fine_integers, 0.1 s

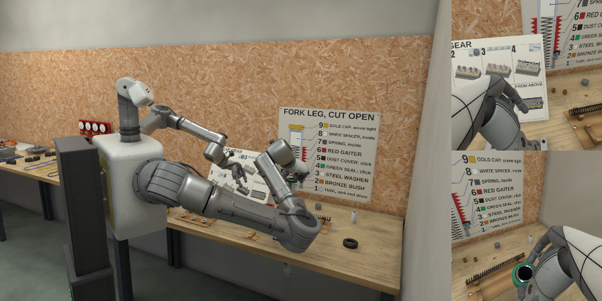R 698 -73 274, 18 49 -85, 94 -35 0, 25, tips 15 21 122, 17 76 124, 7 48 68, -11 47 61. L 663 240 173, 29 -41 -87, -82 -58 1, 31, tips 13 -18 134, 17 -83 135, 6 -47 80, -11 -44 71. Base. Camera -209 -1008 741, 51 82 -26, 85 -53 0
69807,-7347,27376,-22616,-15743,-6366,2476,1492,2131,12175,1727,7619,12397,696,4835,6833,-1097,4650,6072,66339,23966,17319,25066,-12926,6689,3098,1321,-1777,13388,1652,-8323,13518,648,-4667,8000,-1068,-4365,7108,0,0,0

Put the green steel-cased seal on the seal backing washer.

69793,-7345,25635,-22612,-15741,-6371,931,1590,2632,12097,1743,7054,12164,696,4837,6778,-1096,4647,6079,66346,23970,17313,25059,-12921,6693,3097,1314,-1750,13388,1654,-8324,13516,649,-4669,8012,-1067,-4346,7050,-5,13,2
